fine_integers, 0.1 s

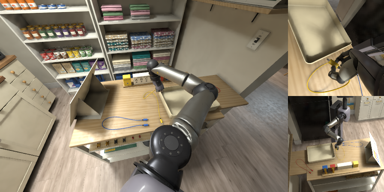R 263 -543 982, 28 -33 -90, -86 33 -39, 3, tips 15 27 90, 16 48 92, 5 37 53, -8 36 48. Base. Head -58 49. Camera 90 -70 1472, 34 -56 -75, -85 -52 0
26326,-54251,98168,-16462,25169,-6775,341,1509,2676,9011,1583,4807,9154,519,3748,5290,-838,3644,4761,0,0,0,-10197,8522

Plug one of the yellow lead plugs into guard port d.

27809,-56134,97492,-18982,23407,-6904,0,1567,3130,8820,1645,4393,8943,519,3751,5283,-838,3641,4768,4,-1,4,-10197,8522
